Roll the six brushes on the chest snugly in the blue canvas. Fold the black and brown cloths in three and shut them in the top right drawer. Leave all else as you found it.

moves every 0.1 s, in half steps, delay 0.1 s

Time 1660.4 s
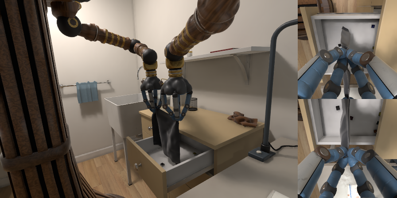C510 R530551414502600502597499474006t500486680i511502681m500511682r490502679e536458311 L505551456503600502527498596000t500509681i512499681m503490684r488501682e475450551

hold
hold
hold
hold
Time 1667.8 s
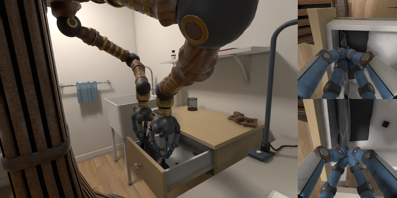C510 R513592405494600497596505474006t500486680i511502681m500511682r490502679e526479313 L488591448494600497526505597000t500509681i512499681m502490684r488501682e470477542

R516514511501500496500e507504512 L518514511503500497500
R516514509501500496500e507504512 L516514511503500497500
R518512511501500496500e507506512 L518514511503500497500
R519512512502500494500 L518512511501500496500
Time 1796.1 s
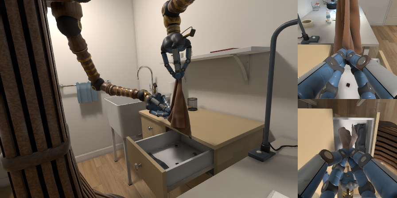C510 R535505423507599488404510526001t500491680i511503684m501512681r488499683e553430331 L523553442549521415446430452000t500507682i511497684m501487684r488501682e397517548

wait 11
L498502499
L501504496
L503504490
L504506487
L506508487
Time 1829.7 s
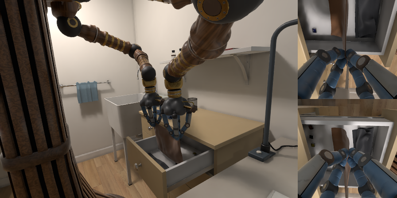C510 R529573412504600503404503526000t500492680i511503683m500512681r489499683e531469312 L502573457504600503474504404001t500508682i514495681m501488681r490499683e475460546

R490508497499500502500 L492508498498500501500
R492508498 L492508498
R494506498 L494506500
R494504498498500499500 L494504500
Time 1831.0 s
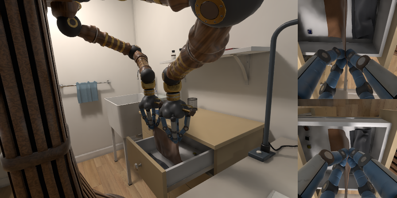C510 R527576411503600502404503526000t500492680i511503683m500512681r489499683e531470312 L501576456503600502474502404001t500508682i514495681m501488681r490499683e475462546

R503510503 L503510505501500498500
R505514504501500498500 L503514505503500497500
R505516506503500497500 L505516506503498497500
R508518507504500495500 L508516507502500494500
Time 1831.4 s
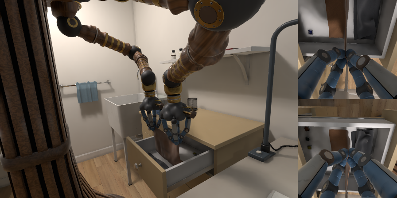C510 R529580412505600503404504526000t500492680i511503683m500512681r489499683e530472313 L502580457504600503474504403001t500508682i514495681m501488681r490499683e475463545

R510518507504500495500 L510518507502500492500
R512518508504500493500 L512520510504500493500
R514518510505500491500 L514520510504500493500
R516518511505500491500 L516518511505500491500
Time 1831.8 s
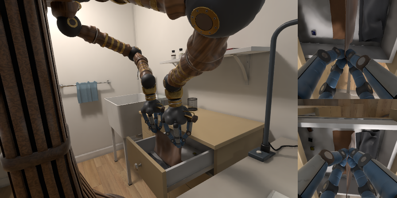C510 R532584413509599505404507527000t500492680i511503683m500512681r489499683e529475313 L505584459509599505474507404001t500508682i514495681m501488681r490499683e475465544

R518518511505500491500 L518516511505500491500
R518516511505500491500e489520503 L518516511505500491500
R516516511505500491500 L516518511505500491500
R516518511505500489500 L516520511505500491500
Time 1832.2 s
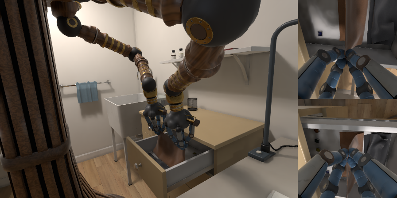C510 R536588416515598509405513527000t500492680i511503684m500512681r489499683e527479314 L510588461515598509475513404000t500508682i514495681m501488681r490499683e476467542

R518518511505500489500 L518518511505500491500
R517518513505500489500 L518518511505500489500
R517518513503500488500 L519518512505500489500
R517518513503500488500 L520518510505500491500
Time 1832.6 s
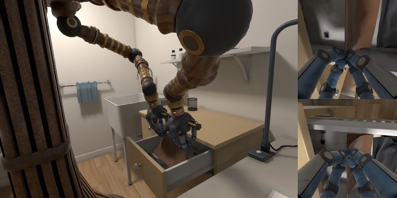C510 R540592419522597512406518527000t500492680i511503684m500512681r489499683e525483315 L515592464521597513476518405000t500508682i513495681m501488681r490499683e476469540

R517516513505500491500 L520518510507500492500
R517518513505500491500 L518518509507500490500
R515518513505500489500 L518518509505500489500
R513518514505500489500 L516518509505498489500
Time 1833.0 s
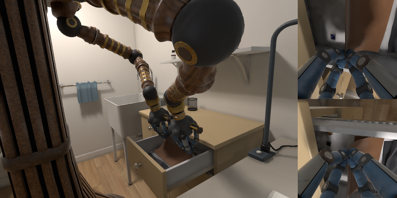C510 R546597422530594516407524528000t500492680i511503684m500512681r489499683e523487317 L520597466528594518477524406000t500508682i513495681m501488681r489499683e477472537

R511520512505500489500 L513520506505500491500
R508520509505500489500 L508522502507500492500
R502520507503502490500 L506520502507500492500
R500520506502502492500 L504518501
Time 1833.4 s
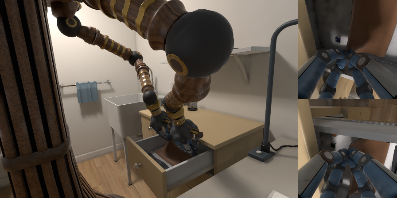C510 R548601424535592518409529529000t500492680i511503684m500512681r489499683e520492318 L523601467533592522479529407000t500508682i513495681m501488681r489499683e477476533

R501518504 L504518501503498497500
R499516504501500496500 L502518501503498497500
R497512503 L501514498
R498510501499500496500e490514505 L501510498501500498500
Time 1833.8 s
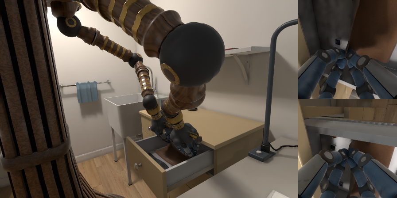C510 R548606425538590519410532530000t500492680i511503684m500512681r489499683e518495319 L524606467535590524481532407000t500508682i513495681m501488681r489499683e477479530

R498506501e490514505 L498506499501500498500
R497502503e495508503
Re501502502
L498500501
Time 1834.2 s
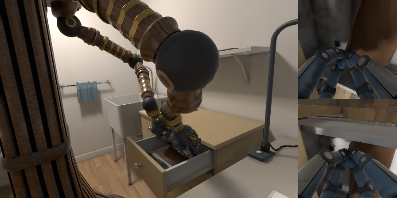C510 R548607425540590519411533530000t500492680i511503684m500512681r489499683e517496320 L524607467536590524481533407000t500508682i513495681m501488681r489499683e477480529

R498498499
hold
R498500499 L496500499
R496502499499500502500 L496500499499500502500
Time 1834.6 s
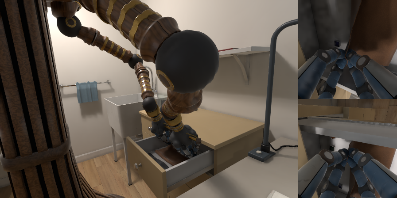C510 R548607425540590519411533530000t500492680i511503684m500512681r489499683e517496320 L524607467536590524481533407000t500508682i513495681m501488681r489499683e477480529

R494502498499500504500 L494502498499500504500
R492502498496500505500 L494504498497500503500
R490506497496500505500 L492506498496500505500
R490506497496500505500 L490506497496500507500
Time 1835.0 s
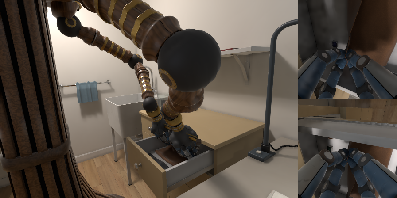C510 R547609424536592517409530529000t500492680i511503684m500512681r489499683e518496321 L523608466532592522480530407000t500508682i513495681m501488681r489499683e477480529

R490506497496500507500 L489506495496500507500
R491504495495500509500 L489506495496500507500
R489504495495500511500 L489504495495500511500
R487504494492500512500 L489502495492500512500
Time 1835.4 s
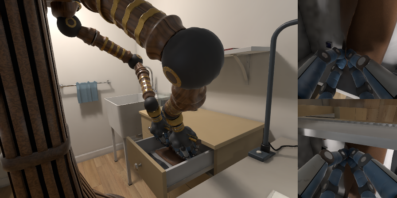C510 R545610423529595513407525528000t500492680i511503684m500512681r489499683e521494322 L521610465525595519478525406000t500508682i513495681m501488681r489499683e476480529

R487504494492500512500 L489502495492500512500
R487502494492500512500 L487504496492500512500
R489502495492500512500 L487502494492500512500
R489502495492500512500 L487502494492500512500
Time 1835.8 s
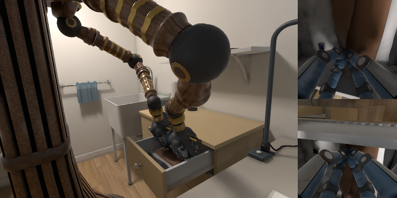C510 R542611422520598507405518527000t500492680i511503683m500512681r489499683e525492325 L518611463516598513476517405000t500508682i513495681m501488681r489499683e476479531

R487502494492500514500 L487502494492500512500
R487502494492500514500 L488502497492500514500
R488502497491500516500 L488504497491500516500
R488502497491500518500 L489504495491500518500
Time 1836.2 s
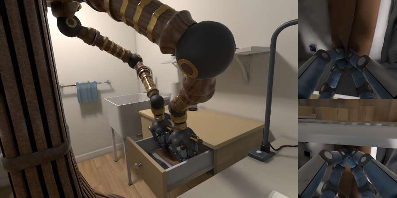C510 R539612420509600501404508526000t500492680i511503683m499512681r489499683e529491329 L515612462505600507474509404000t500508682i513495681m501488681r490499683e476479532

R491502495489500518500 L491504495488500519500
R491502495489500518500 L491502495489500518500
R490502497491500516500 L490502497492500514500
R492502498494500513500 L492502500492500512500
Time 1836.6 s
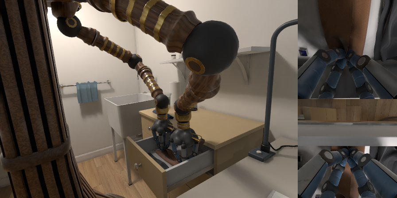C510 R538613419498600494403499526000t500492680i510503683m499511681r488499683e533489334 L514613461494600501474499404000t500508682i513495681m501488681r490499683e475480532

R494502498495500509500 L494500498495500509500
R494500498496500507500 L496500499496500505500
hold
hold
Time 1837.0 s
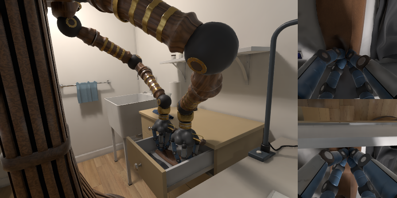C510 R537613419493599492404495526000t500492680i510503683m499511681r488499683e534489336 L513613460489599498474495404000t500508682i513495681m501488681r490499683e475480532

R498498501
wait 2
R496498499 L496498499499498502500
R494500498499500502500 L494500498
R493500496497500503500 L492500498499500504500
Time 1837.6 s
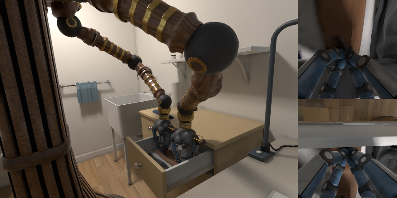C510 R536614418492599491404494526000t500492680i510503683m499511681r488499683e534489336 L512614460488599497475494403000t500508682i513495681m501488681r490499683e475481532

R493500496497500503500 L490500499
R492500498497500503500 L490500499497500503500
R490500497 L490500497497500503500
R492498498499500504500 L492500498497500503500
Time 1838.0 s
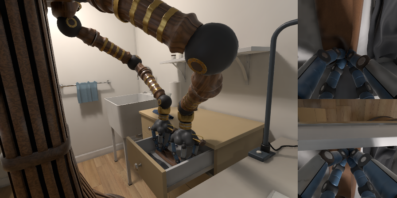C510 R535614417489599489404492526000t500492680i510503683m499511681r488499683e534490337 L511614459485599496475492404000t500508682i513495681m501488681r490499683e474481532

R495498496 L492500498
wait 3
Li477504486
Rt500512492i477497486m501480487r523501486 Lt500484491i480504488m499519488r522501487
Rt500502496i490497492m501491493r510501491 Lt500495495i491504493m499508493r509501492
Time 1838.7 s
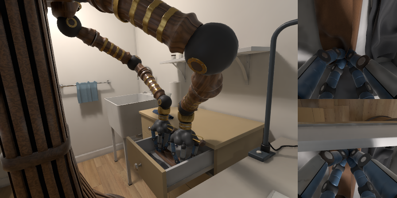C510 R534614417488599489404491526000t500492680i510503683m499511681r488499683e534489336 L510614459485599495475491404001t500508682i514495681m501487681r489499683e474482532

Rt500490500i505497496m501504497r492501498 Lt500503496i502504497m499497497r496501496
Rt500489500i508497496m501507498r493501496 Lt500510497i505504499m499494499r489501499
Rt500490500i509497496m500509499r493502496 Lt500512498i505505499m498493500r491500497
Rm500507501r496501498 Lt500510498
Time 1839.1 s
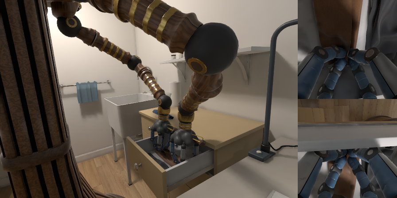C510 R534614417488599489404491526016t500481679i516500678m500516678r483500679e534489336 L510614459485599495475491404014t500517679i517499679m500483679r482500680e474482532

Rt500499500i503500500m500503501 Lt500503500i502501500m500498500r499500499
Rt500501500r500500501 Lt500499500
Rt500506498i494500498m500493497r507500497 Lt500496499i495499497m500506497r505500498
Rt500510495i487500493m500487493r513500493 Lt500492496i488499494m500513494r512500494
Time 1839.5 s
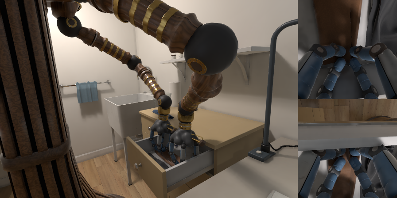C510 R534614417488599489404492526017t500482678i518501678m500519678r482500678e534490337 L510614459485599495475491404018t500519678i518500678m500482678r481500678e474482532

Rt500510494i485499491m500485491r515500491 Lt500489494i483500491m500517491r515500491
Rt500495502i505500503m500505503r494500503 Lt500492496i488500494m500512494r511500494
Rt500493504i508499505m498508505r491501505 Lt500496498i492500496m500508496r507499496
Rt500497502i505499503m498504502r496501503 Lt500497499i494500497m500506497r505499497
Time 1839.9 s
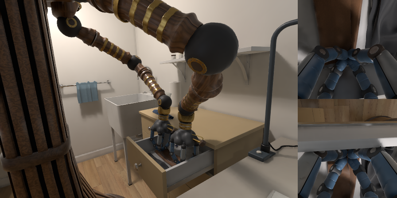C510 R534614417488599489404491526014t500483678i516500677m500516677r484499677e534490336 L510614459485599495475491404004t500513676i511500675m500489675r488501675e474482532

Rt500498502i503500502m500503502r497501502 Lt500498499i496500498m500504498r504499498
Rt500499501i501500501 Lt500499500i498500499m500502499r502499500
Rm500501501r499500501 Lt500501500i500499500m499500500r500499500
Lt500501501i501500501m500499501r499499501
Lt500502501i502500501m500498501r498499501
Ri500499500 Li502500501m500498501r498499501
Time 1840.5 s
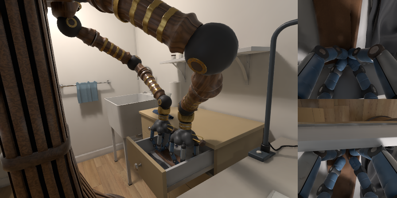C510 R534614417488599489404491526018t500481679i519500679m500519679r481500679e534489336 L510614459485599495475491404010t500516677i514500677m500486677r485500677e474482532

Lt500502501i502499501m500498501r498499501
Lt500503501i505500502m500495502r496499502
Lt500503501i505500502
Lt500502501
hold
R496498499
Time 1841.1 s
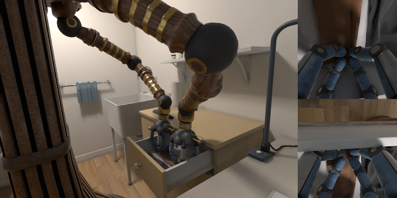C510 R534614417488599489404491526018t500481679i519500679m500519679r481500679e534490336 L510614459485599495475491404017t500519679i518500678m500482679r482500678e474482532

R494494498 L494494498
R490488497501500498500 L491488495501500498500
R486480498502500494500 L490480493504500495500
R484472497504500495500 L488472492504500495500e502490507
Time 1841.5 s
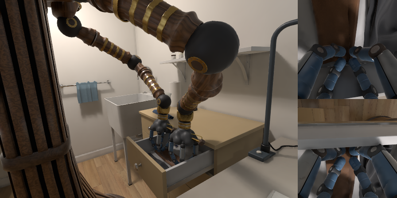C510 R532611417491599490404494526018t500481679i519500679m500519679r481500679e534489334 L509611458487599497474493404017t500519679i519500678m500482679r482500678e474480533

R487464496506500495500 L490464493502500492500
R488456497506500493500 L492458493502500492500
R490452499506500493500 L491452495502500492500
R490452499506500493500 L493450496502500492500
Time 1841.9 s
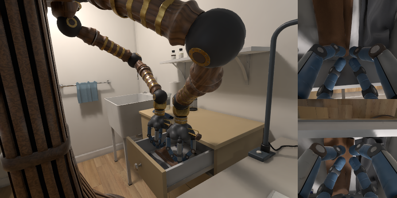C510 R531603416495600495404496526018t500481679i519500679m500519679r481500679e533484328 L507603457492600498474496403017t500519679i519500678m500482679r482500678e475475536

R492452498504500495500e497484476 L493452496502500492500
R492452498503500497500 L494452498502500494500
R494452498503500497500 L494452498501500496500
R495452496501500496500 L494452498501500496500
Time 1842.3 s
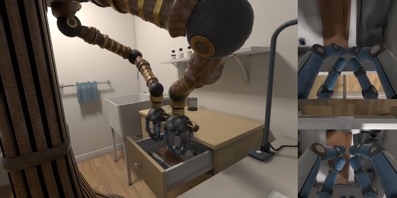C510 R530592416498600498403499526018t500481679i519500679m500519679r481500679e532480322 L507592456497600499474499403017t500519679i519500678m500482679r482500678e476469540

R494452498501500496500 L492452498503500497500
R494452500503500497500 L494452500503500497500
R496452499503500497500 L494452498501500496500
R494454498503500497500 L494454498501500496500
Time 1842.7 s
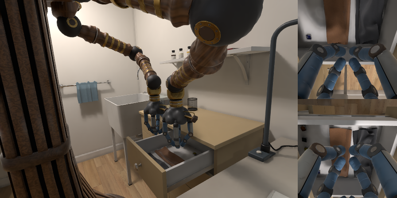C510 R529582415501600500404501526018t500481679i519500679m500519679r481500679e533475318 L506582456500600501474501403017t500519679i519500678m500482679r482500678e477463543

R496458499 L496458499
R496464501502500499500 L498466501501500498500e500486506
R498474501 L498474501e498492506
R498482499 L496482501501500498500
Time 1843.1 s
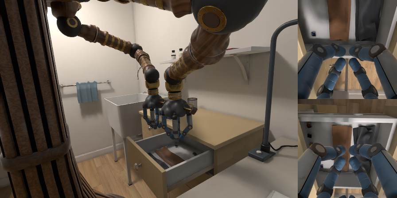C510 R529574415503600502404502526018t500481679i519500679m500519679r481500679e533471316 L506574456502600501474502403017t500519679i519500678m500482679r482500678e477459545

R498490499 L498490499
L498496499
hold
hold
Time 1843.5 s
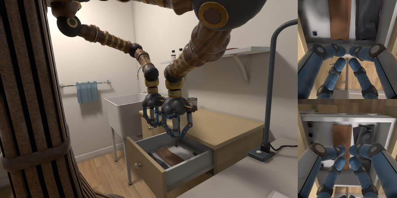C510 R529573415502600502404502526018t500481679i519500679m500519679r481500679e533471315 L506573455503600501474502403017t500519679i519500678m500482679r482500678e477458545

R504494501501500498500t500499500i502500500m500501500r499500500 L490498497501500498500t500498500i499500500m500502500r501500500
R513488500t500493500i507500500m500507500r493500500 L484496491503500497500t500495500i496500500m500505500r504500500
R521484500501500498500t500488500i512500500m500513500r488500500e503492497 L477496485504500495500t500495500
R527482500t500484500i516500500m500517500r483500500e504490499 L473496479504500495500t500495500i496500500m500505500r504500500
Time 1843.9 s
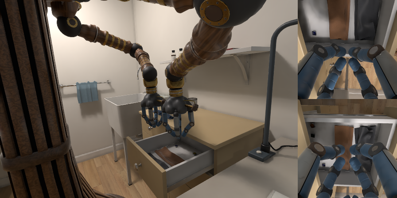C510 R533571415504600502404503526035t500472679i527500679m500527679r473500679e533469315 L502573453505600503474504403009t500514679i516500679m500486679r485500679e478459543

R534476499501500498500t500483499i518500500m500518500r482500500 L470496475504500493500t500495500i495500500m500505500r504500500
R539470501t500482499i519500500m500519500r481500500 L467496471505500491500t500495500m500505500r504500500
R541468502501500498500t500482500i519500500m500519500r481500500 L464496466505500489500t500495500i495500500m500506500r505500500
R539468501501500496500t500482500i519500500m500519500r481500500 L463496462505500489500t500494499i494500499m500506499r506500499
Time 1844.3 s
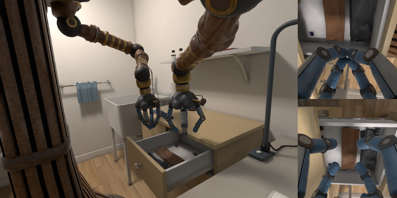C510 R541566415505600502404504526075t500452679i546500679m500546679r454500679e535464314 L497572447511599506475509404003t500511680i513500680m500489680r487500680e481461538

R537466501t500483500i519500500m500519500r481500500 L462496458507500490500t500495499i493500499r507500499
R537464501503500497500t500483500i519500500m500519500r481500500 L464498454508500488500t500495497i494500497m500507496r506500497
R535462502t500483500i519500500m500519500r481500500 L468500451508500486500t500493496i491500495m500510495r509500495
R535460502501500498500t500482500i519500500m500518500r481500500 L473502448508500488500
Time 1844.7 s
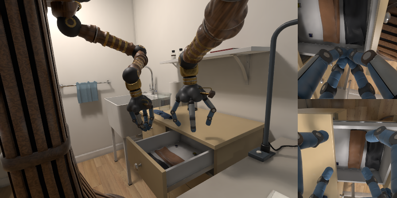C510 R551557415507600504404505526125t500427679i572500679m500572679r428500679e537459313 L489572436521597512476517404001t500510680i512500680m500490681r488500680e485466526

R533460501501500498500t500482500i519500500m500518500r482500500 L479504444506500487500t500493497
R533460501501500498500t500483500i518500500m500518500r482500500 L482504441506500485500
R532458503501500498500t500484500i518500500m500518500r482500500 L483506439508502486500i492500496r508500496
R529458502501500498500t500484500i518500500m500518500r482500500 L487506438508502488500e508530415
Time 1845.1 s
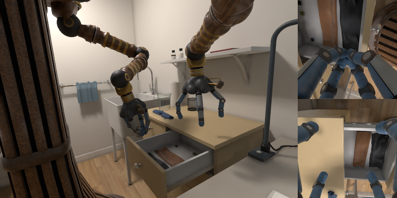C510 R558548416508600504404506526170t500405679i595500679m500595679r405500680e539453313 L487573423530594518478525406000t500509681i512500680m500490681r488499680e489472508

R524462503501500498500t500485500i518500499m500518499r482500499 L486508440508500488500
R518466503501500498500 L488510440506500485500t500494496i492499496m501509495r507500496
R514474502501500498500t500493500 L488512442506500485500i493499496
R510480503t500496499 L485516444506500487500
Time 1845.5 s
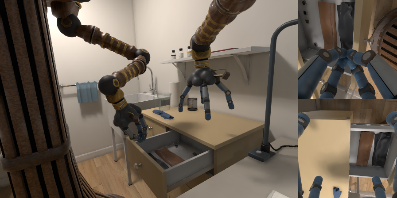C510 R563542416509600505404507526196t500391679i610500678m500610678r390500678e540448313 L485576410539589523481532407000t500509680i512500680m500490681r488499680e489478489

R503488503 L486524442506502487500e500500400
L488530442506502485500m500508495r507499496e498494393
L491534452506500485500t500495497i493500496
L492538464506500487500
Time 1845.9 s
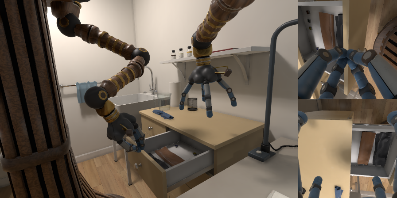C510 R563541416509600505404507526196t500390678i610500678m500610678r390500678e541447313 L483583398548583528485539409000t500509680i512500680m500489680r488499680e488480467

L498540479505500489500
L499544489505502491500r506500496
L499542496502502492500i494500496
L499540496502500494500m500508496
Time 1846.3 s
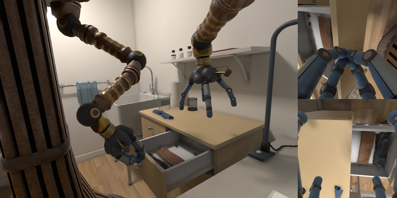C510 R563541416509600505404507526196t500390678i610500678m500610678r390500678e541447313 L484591396553579531487543411000t500509680i512500680m500490680r488499680e483485458

L499538496501500496500r506500497
L497534497501502496500i494500497
L496526501501502496500
L498520501
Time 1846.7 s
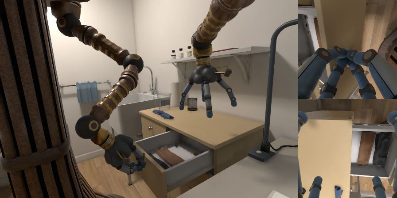C510 R563541416509599505404507526196t500390678i610500678m500610678r390500678e541447313 L484599396555577532488546412000t500509680i513500680m500490680r488499680e479489454

L500510500499500498500
Lt500496497m499507496
hold
hold
L499504502
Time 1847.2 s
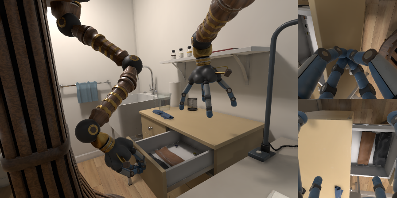C510 R563541416509599505404507526196t500390678i610500678m500610678r390500678e541447313 L484600395556577532488545412001t500510679i513500680m500490680r488500680e479490454

L501508502501500498500m500507496
L503510505503500497500r505500497
L503512505
L505516506501500496500i495500497
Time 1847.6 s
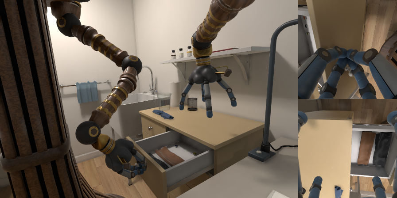C510 R563541416509599505404507526196t500390678i610500678m500610678r390500678e541447313 L485602396557576533489547412001t500510679i513500680m500490680r488500679e477491453

L507516506502500494500m500506496
L510514507504500495500
L512512508504500495500
L514506510
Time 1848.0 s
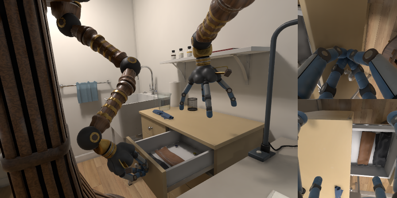C510 R563541416509599505404507526196t500390678i610500678m500610678r390500678e541447313 L488605397559573535491549413001t500510679i513500679m500490679r488500679e475493451

L518502511501500496500
L525500516501500496500i496499498
L527500516501500496500t500496497i496499498
L528500517501500496500
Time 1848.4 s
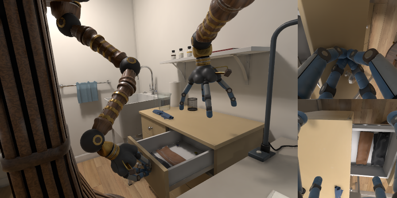C510 R563541416509599505404507526196t500390678i610500678m500610678r390500678e541447313 L492606400561571535492550414001t500510679i512500679m500490679r488500679e476492452

L530500519502500494500
L534500520t500496498i497498498
L534500520503498497500r504500497
L534500520503500497500t500496498e504500514
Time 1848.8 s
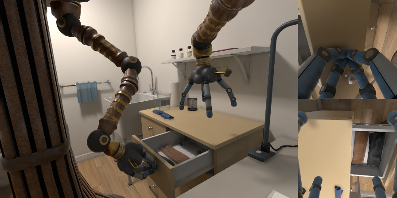C510 R563541416509599505404507526196t500390678i610500678m500610678r390500678e541447313 L498606403563569536493551414001t500510679i512500678m500490679r488500679e478491454

L534500520501500496500
L535500523502500494500m500505497
L535500523t500497498
L535500523501500496500i497498498
